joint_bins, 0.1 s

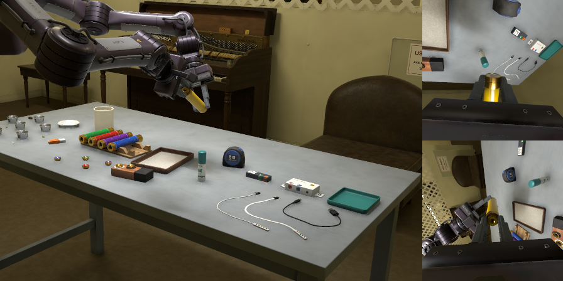R joints 45 51 -63 110 -26 -16 161, 555 -32 295, 55 66 -51, -40 -33 -85, 20. L joints 64 19 -56 46 -75 -5 163, 638 71 221, 9 -54 -84, 84 -42 35, 29. Torso joints 884. Camera 204 -1439 578, 28 91 -29, 96 -29 3

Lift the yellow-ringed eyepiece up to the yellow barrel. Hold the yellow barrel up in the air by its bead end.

128 128 128 128 128 128 128 82 128 128 128 128 128 128 128 1 128
